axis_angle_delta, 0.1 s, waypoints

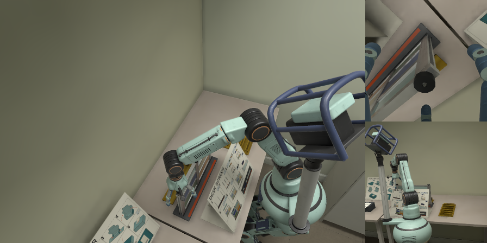R 447 245 244, 0 0 -100, 100 5 0, 134, tips 0 -76 148, 62 36 150, -67 39 149. Base. Camera 213 721 1266, 24 -65 -72, -96 -27 -8

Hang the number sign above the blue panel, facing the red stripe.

position: -0.1 -0.1 0.5; rotation: -0.90 -0.26 -0.36 0.1; gripper: 13.8; thumb: 0.0 0.5 -0.2; index: 0.2 0.1 -0.4; middle: 0.2 -0.1 -0.2
base: 0.0 0.0 0.0
